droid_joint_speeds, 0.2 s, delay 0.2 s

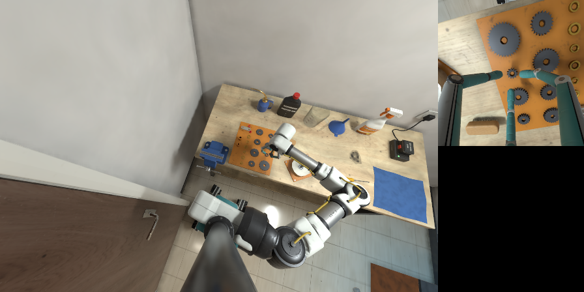R joints 70 40 -88 118 72 -88 22, 487 -100 64, -1 -1 -100, 55 83 -1, 37, tips 0 -25 199, 22 13 200, -21 12 200. Torso joints 497. Base. Camera 27 19 1096, 32 17 -93, 46 -89 0

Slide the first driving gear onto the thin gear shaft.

[-0.01, -0.01, 0.00, -0.01, -0.01, 0.00, 0.00, 0.79, 0.000, 0.000, 0.000, 0.000, 0.000, 0.000, 0.000, 0.000, 0.000, 0.000, 0.000, 0.000, 0.00]
